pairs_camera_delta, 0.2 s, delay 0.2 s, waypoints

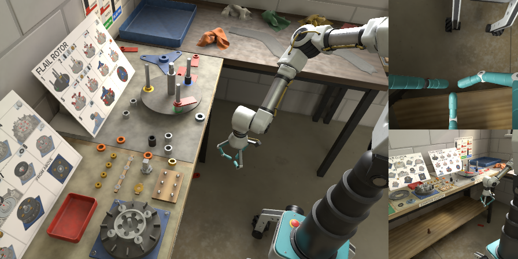R 177 153 1349, -4 68 73, -76 45 -46, 20, tips 0 -16 167, 14 8 167, -14 8 168. Base. Camera 1624, 5 -68 -73

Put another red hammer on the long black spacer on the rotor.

position x=-1 y=+18 z=+20 rotation rx=-0.2 ry=-0.3 rz=+1.0 grip=+1 thumb thumb_x=+0 thumb_y=+0 thumb_z=+0 index index_x=+0 index_y=+0 index_z=+0 middle middle_x=+0 middle_y=+0 middle_z=+0 | base forward=-1 left=+0 turn_left=+0.0
